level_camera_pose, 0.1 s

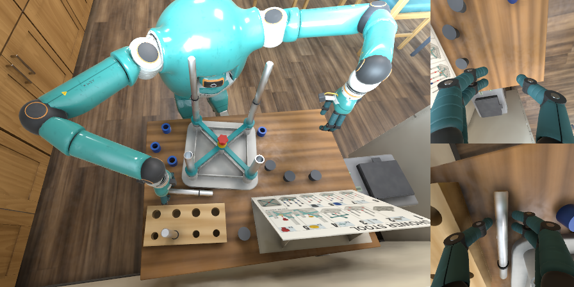R -149 766 177, 2 100 0, 3 0 100, 32, tips 0 -25 145, 12 24 146, -12 24 146. L 423 589 399, 1 100 1, 13 -1 99, 49, tips 0 34 145, 12 -32 146, -12 -32 146. Base. Camera 787, 3 89 45, 100 -4 0
R463692294502600500503500600032t500500500i500500500m500500500 L606647350501600501513499599049t500500500i500500500m500500500 B500500500

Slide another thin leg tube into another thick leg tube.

R464692294501600500503500600033t500499500
